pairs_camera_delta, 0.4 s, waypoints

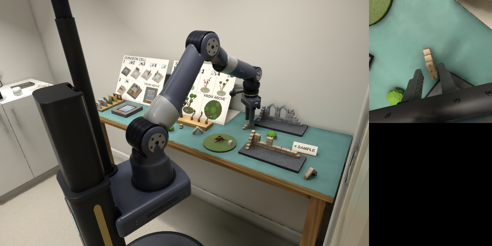R 315 -18 1183, 7 89 45, -20 -43 88, 30. Base. Camera 598, -7 -89 -46

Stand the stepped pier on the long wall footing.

position x=+2 y=+22 z=+11 rotation rx=+0.0 ry=-0.1 rz=-0.1 | base forward=+0 left=+0 turn_left=+0.0
